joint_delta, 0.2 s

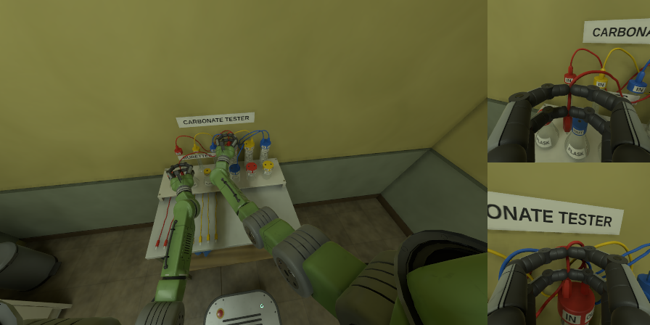R joints -25 43 -5 46 57 48 3, 816 -24 292, 96 -23 14, -24 -97 9, 0, tips 18 -9 132, 18 6 132, -18 5 131, -18 -9 131. L joints -6 -20 41 76 110 28 -35, 668 224 249, 96 25 -7, 25 -97 0, 0, tips 18 9 132, 18 -6 132, -18 -8 131, -18 8 131. Torso joints 740. Base. Camera 114 -10 827, 68 -9 -73, -13 -99 0

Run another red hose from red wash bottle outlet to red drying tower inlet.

R499500500500498501501501t501516488i500475481m500477483r500523484 L500500498501498499502500t500494497i500509495m500508496r500492496 B500500500
